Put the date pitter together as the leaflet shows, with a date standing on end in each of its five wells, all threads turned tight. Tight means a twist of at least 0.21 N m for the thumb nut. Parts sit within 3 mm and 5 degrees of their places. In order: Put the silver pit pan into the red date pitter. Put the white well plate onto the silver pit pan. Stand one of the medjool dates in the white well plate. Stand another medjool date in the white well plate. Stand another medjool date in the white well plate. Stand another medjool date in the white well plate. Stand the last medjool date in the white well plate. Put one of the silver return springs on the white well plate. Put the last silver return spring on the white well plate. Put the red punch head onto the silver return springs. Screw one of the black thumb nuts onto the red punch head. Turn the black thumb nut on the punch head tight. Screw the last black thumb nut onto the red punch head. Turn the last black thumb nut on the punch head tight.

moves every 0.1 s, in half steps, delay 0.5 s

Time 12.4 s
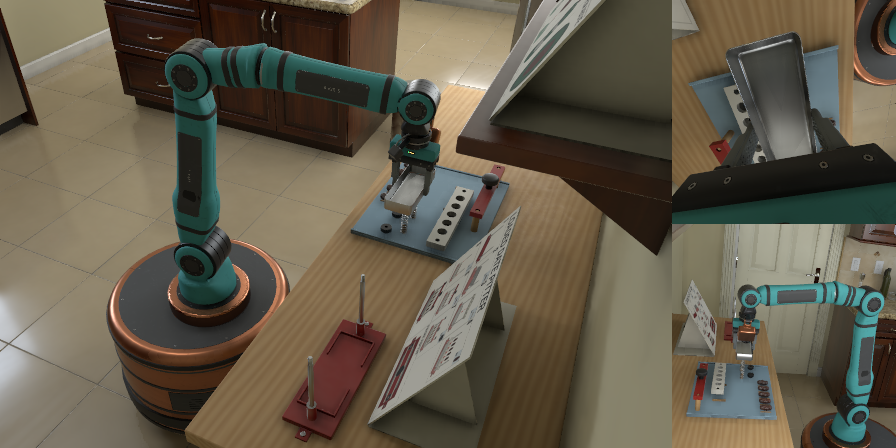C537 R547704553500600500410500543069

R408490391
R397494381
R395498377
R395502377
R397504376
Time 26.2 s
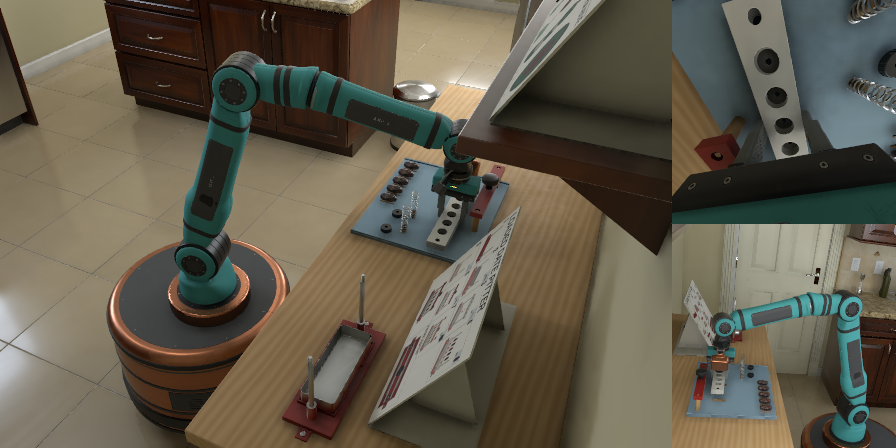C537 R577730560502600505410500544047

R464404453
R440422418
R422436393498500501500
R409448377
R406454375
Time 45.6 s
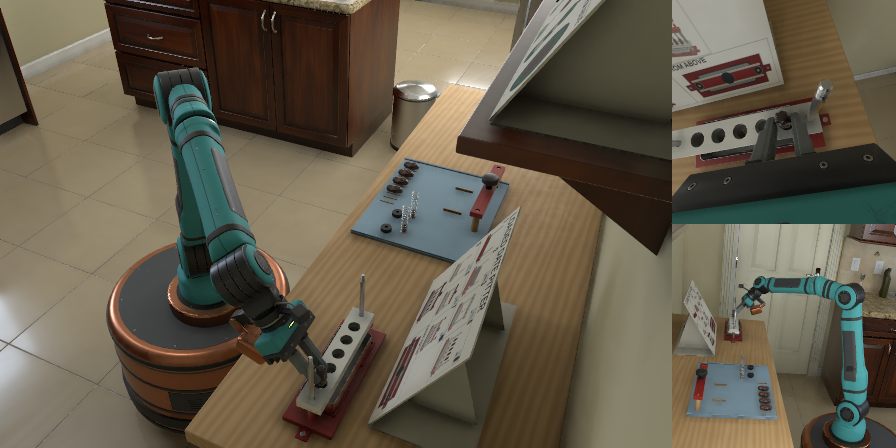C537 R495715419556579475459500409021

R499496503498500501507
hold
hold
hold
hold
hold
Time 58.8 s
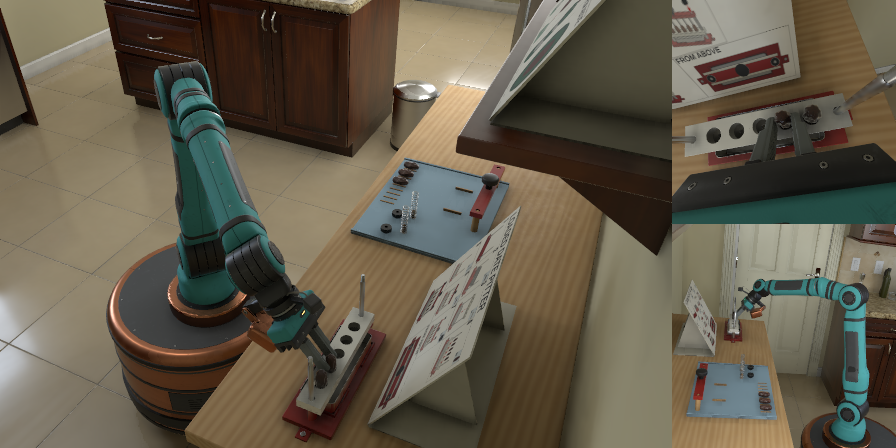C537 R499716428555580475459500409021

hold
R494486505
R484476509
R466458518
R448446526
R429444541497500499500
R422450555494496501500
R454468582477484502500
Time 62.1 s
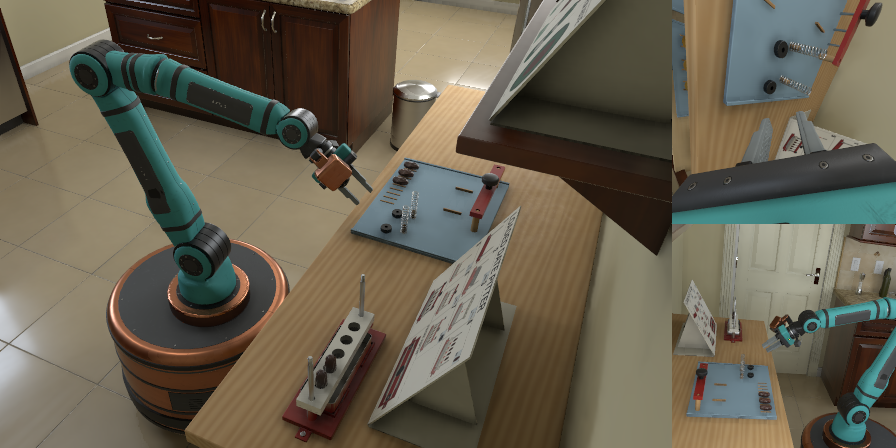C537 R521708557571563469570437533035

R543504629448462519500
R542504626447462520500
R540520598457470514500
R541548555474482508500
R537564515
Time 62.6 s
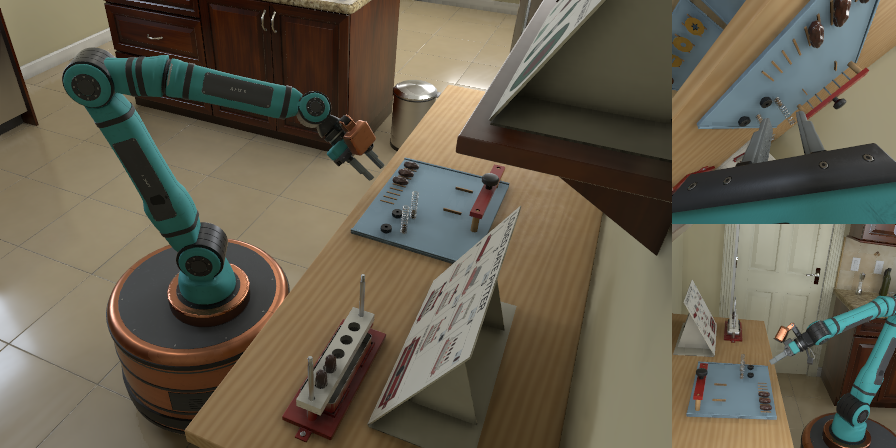C537 R530710587572562470559468574035

R527556496
R513534494
hold
hold
hold
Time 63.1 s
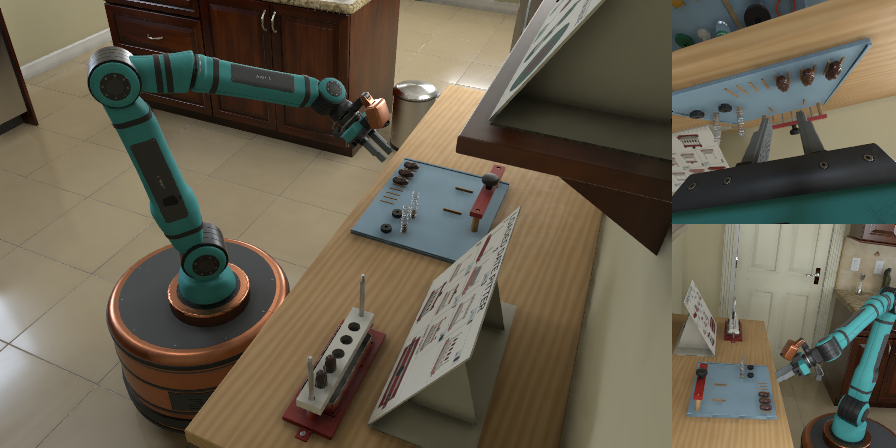C537 R540715608572560466542500591035

hold
hold
R497498499
R496498497
hold
hold
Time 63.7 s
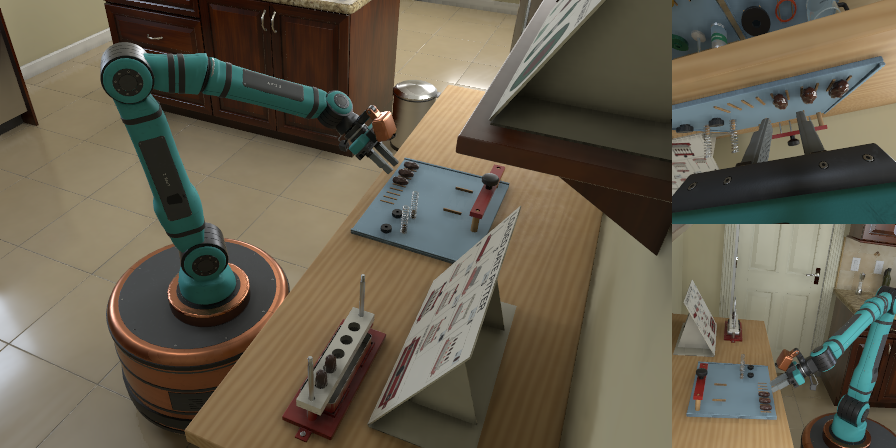C537 R542722607573560466542500591035

hold
R503508496
R510518493
R517530490
R522534490
R519532489
R516524492
R508512494500500500500
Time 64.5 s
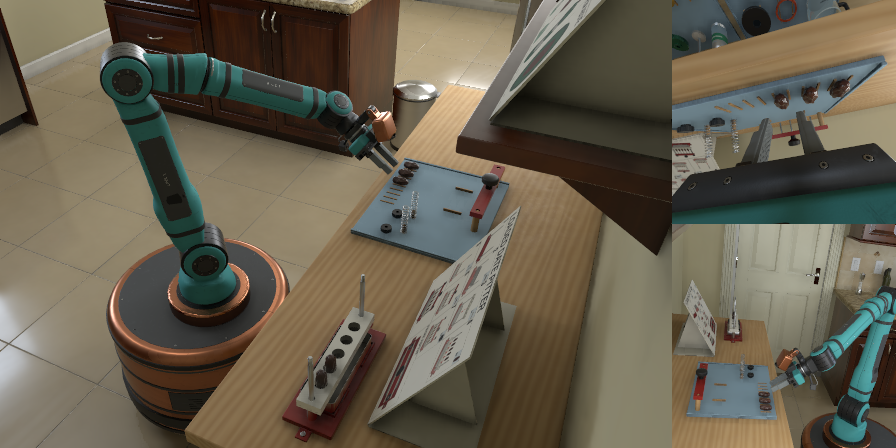C537 R543723606573560466542500591035

hold
hold
R498496501500498500483
hold
hold
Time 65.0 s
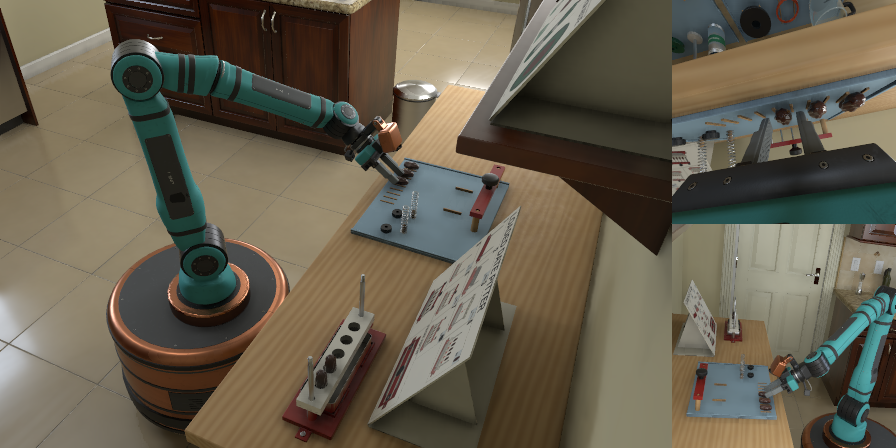C537 R547730604572560466542500591035

hold
hold
hold
R496486500
R494472501
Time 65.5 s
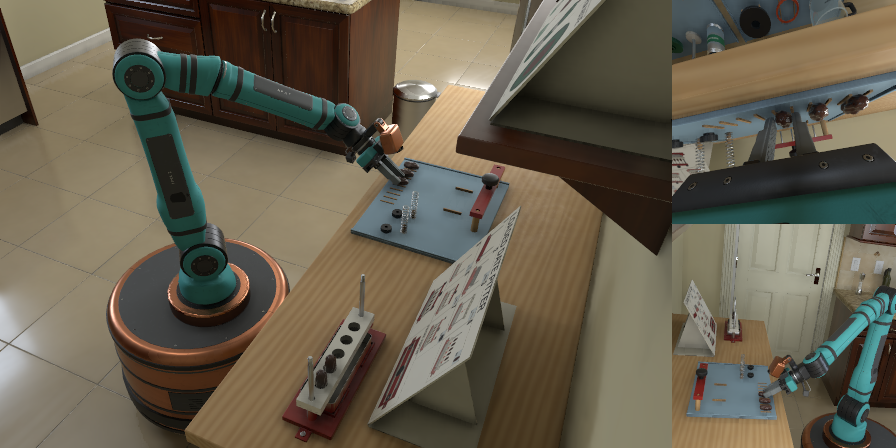C537 R548730604573560467541500591021

R489444501
R485426496504502498500
R475430465517512494500
R466452430534524489500
R458472398548534484500
R455482381551538482500
R452484375553540479500
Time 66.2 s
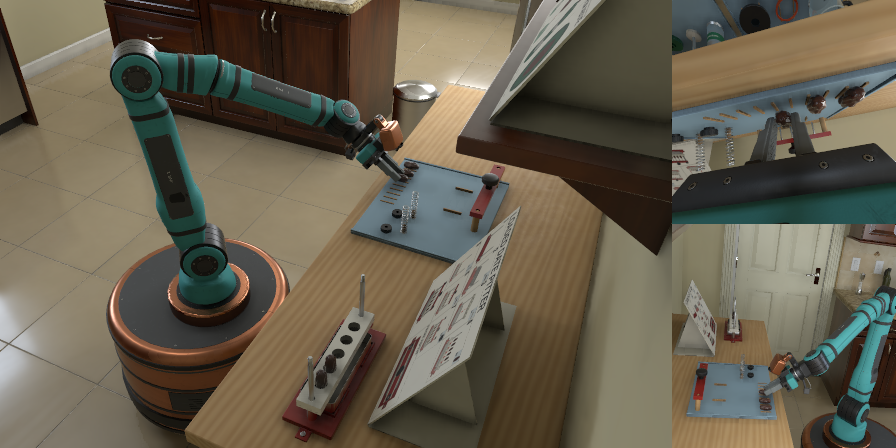C537 R547724604573560467541500591021

R453486374554542479500
R454486373552544479500
R453486371550546480500
R453486370547550480500
R451486370547550480500
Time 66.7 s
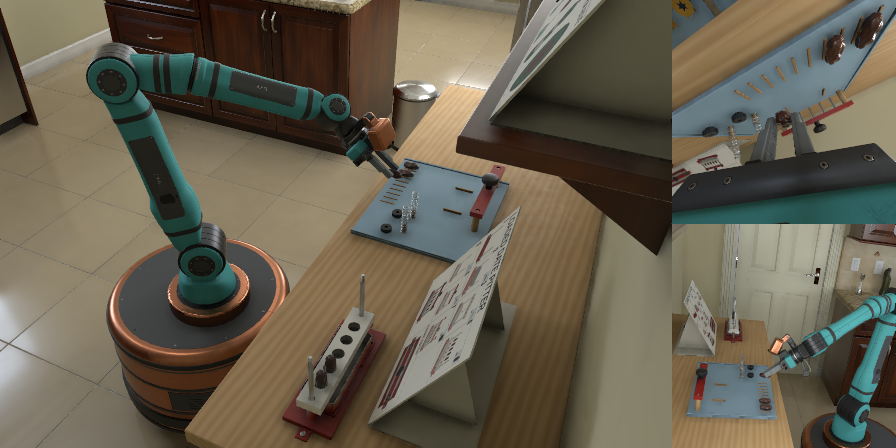C537 R539716586572563471557470576021

R453486369546552480500
R451488369545550480500
R453486369545552479500
R452488367545552477500
R454488367543552477500
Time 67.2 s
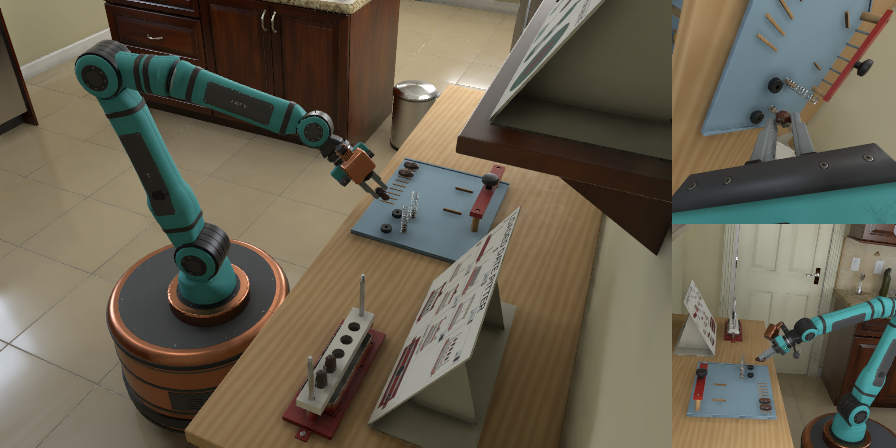C537 R529713557573562471569436534021

R452488367544550476500
R451486369545550478500
R451486368545550477500
R451488369545550478500
R453488369547550479500
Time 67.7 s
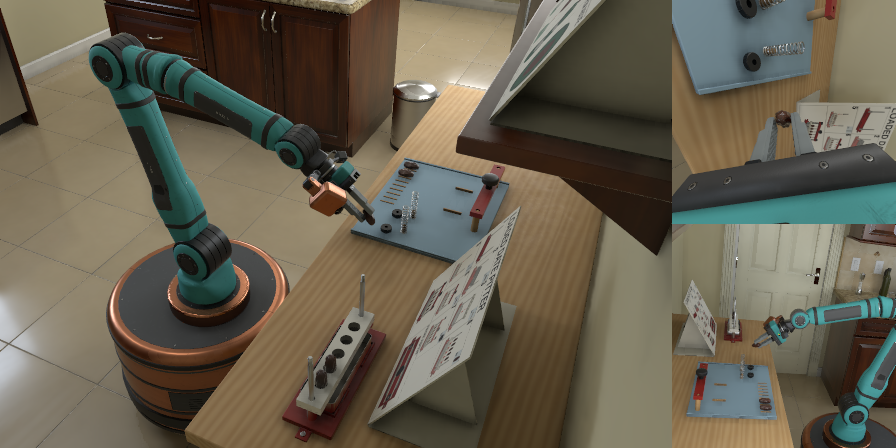C537 R519710528571562466559422482021

R453490368549550479500
R454490370549548478500
R451490372550548482500
R454490375550546485500
R454490378552546492500
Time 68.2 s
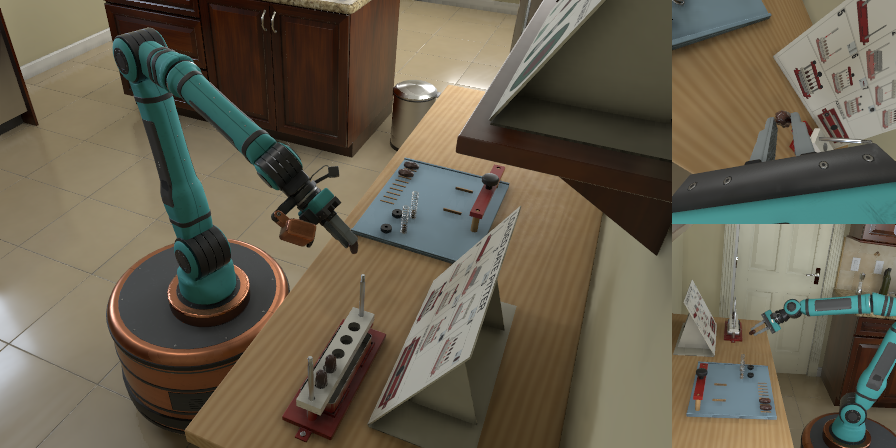C537 R508707499568562461530428437021

R454492382554544495500
R453492383556544497500
R460494388554542496500
R485504401545534497500
R516516421533524498500
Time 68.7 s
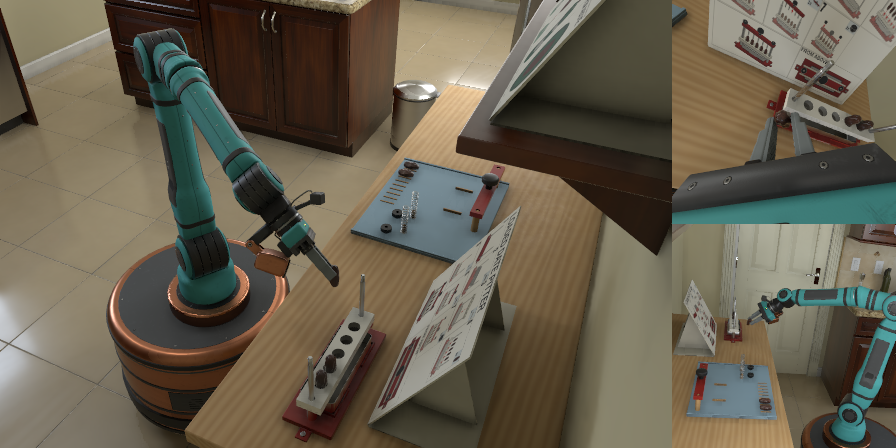C537 R497705467563568463489461409021

R548526441517514500500
R564530456
R559526471
R543520483499500498500
R521506493
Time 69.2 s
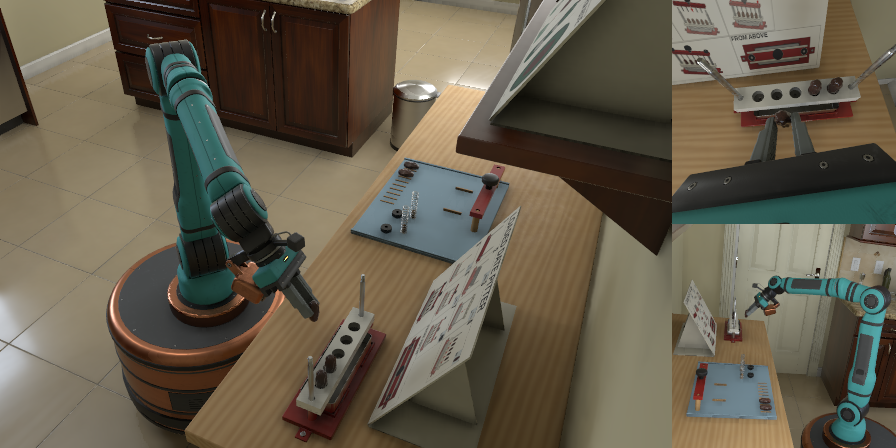C537 R491705445556579473462495407021

R508500498
hold
hold
hold
hold
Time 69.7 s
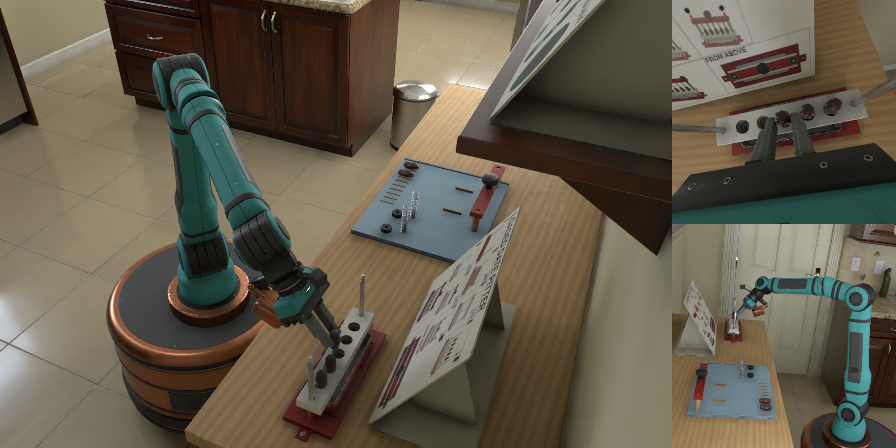C537 R502711436555580475458500409021

R500498504
R501496506
hold
R502496504
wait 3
R497504503
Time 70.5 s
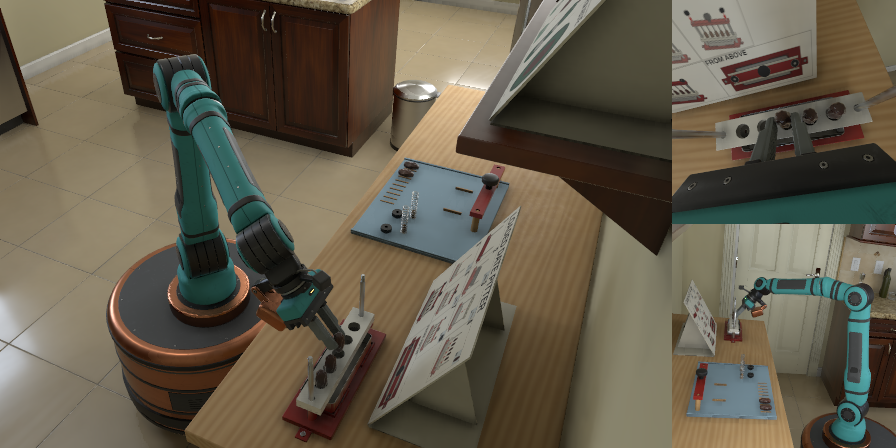C537 R503711436555580475458500409021

R497510503
R499516503
R499518503
R499518503
R499516503
hold
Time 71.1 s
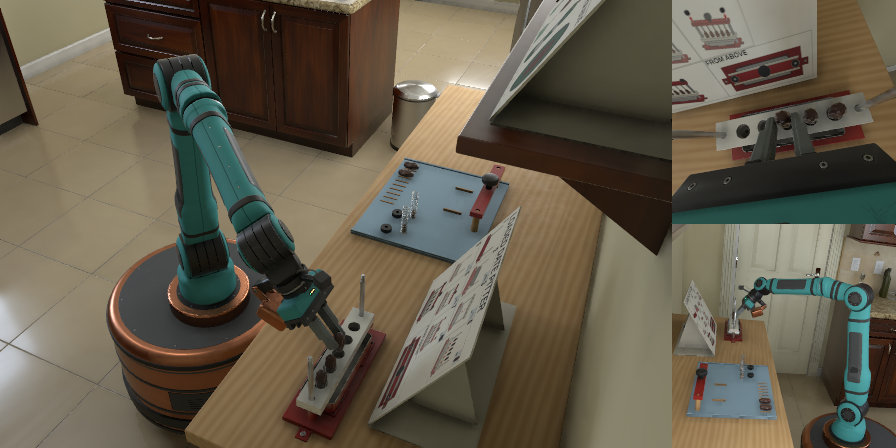C537 R502712436555580475459500409021

hold
hold
R499498503500500500510
R499498503500500500507
hold
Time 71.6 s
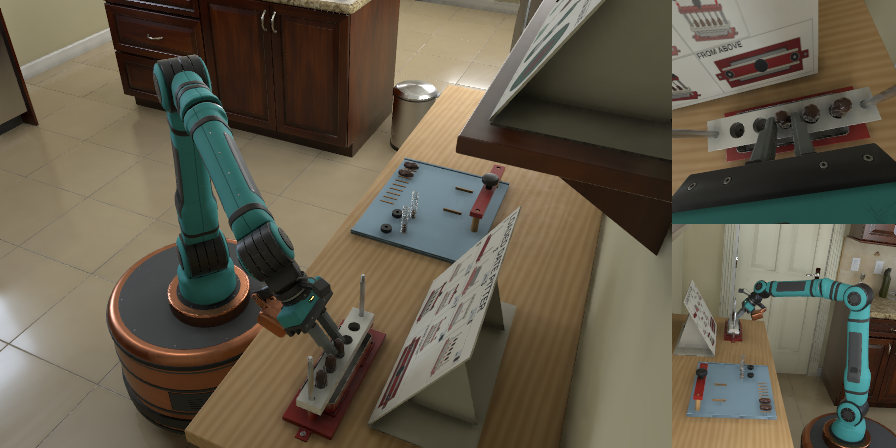C537 R502716436555580475458500409021

hold
hold
hold
R494486505
R484476509
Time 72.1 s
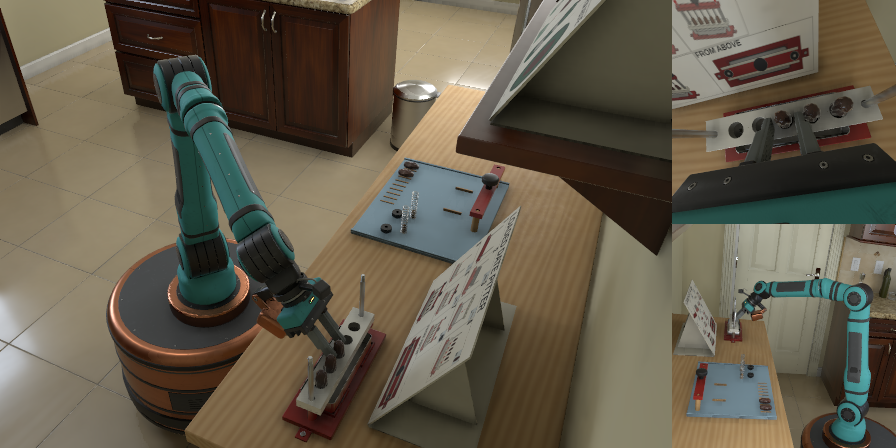C537 R502717436555580475458500409028

R466458518
R449448528
R429444541498498501500
R423450557494496501500
R454468582477484504500
R498486604460470505500
R534496622448460505500
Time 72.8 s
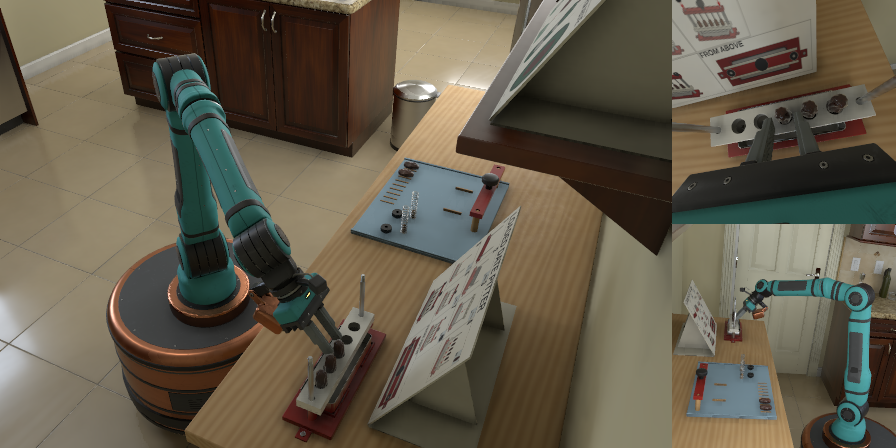C537 R499712438555580475458500409028

R544500629444456505507
R544498633443456506500
R542500636444454508500
R543500639447452512500
R545502643449452518500
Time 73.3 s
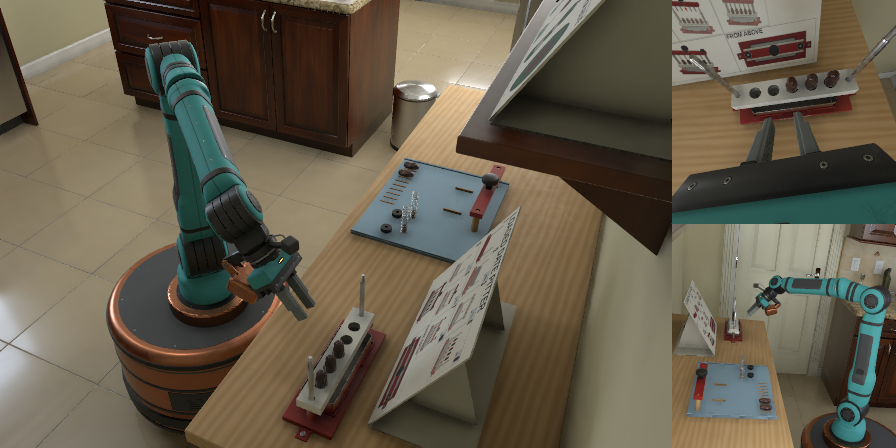C537 R490705454557576469470485406028

R545502644450450522500
R545502645451450523500
R543504647454450523500
R545504646454450522500
R545504646455448521500
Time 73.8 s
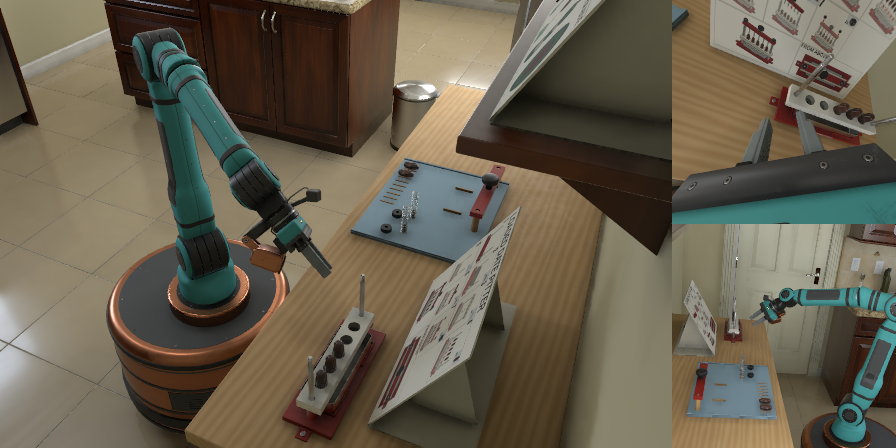C537 R500705484565565461505445417035

R546504646455446524500
R545504648457446525500
R545504648456448524500
R544502644457448520500
R543504642455450521500
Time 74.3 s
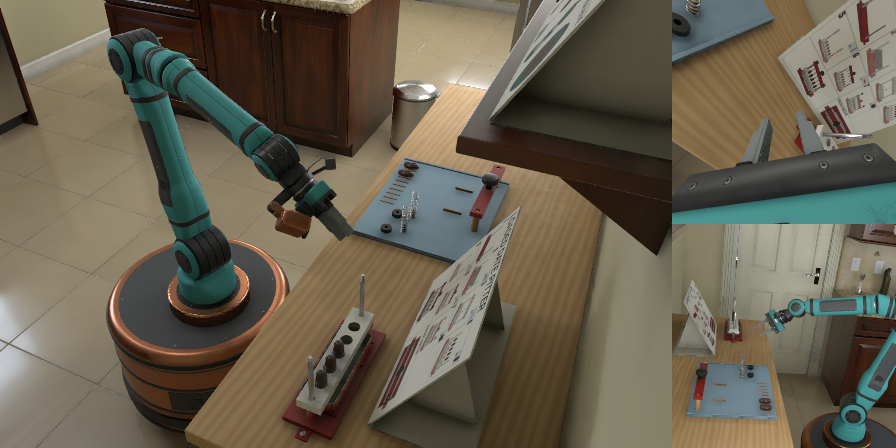C537 R510706516568562462542423452035

R544504640455450521500
R544504641456450520500
R546504641454450520500
R545504644454450519500
R544506642451452519500
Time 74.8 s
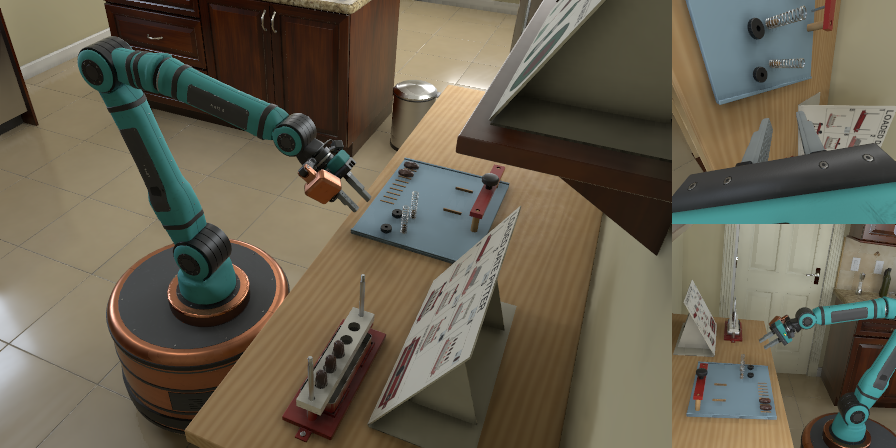C537 R520708548571563468566425501035

R542504636450458519500
R542504633448460518500
R544502633446462519500
R545504633445462518500
R545504629446464517500
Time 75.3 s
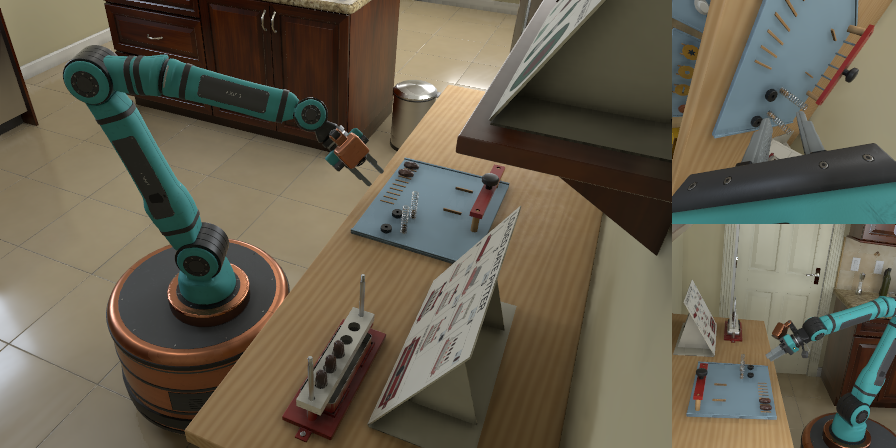C537 R530709579573563472567446552035

R541524597456472514500
R540550551
R535564512492494502500
R524554495
R513530494
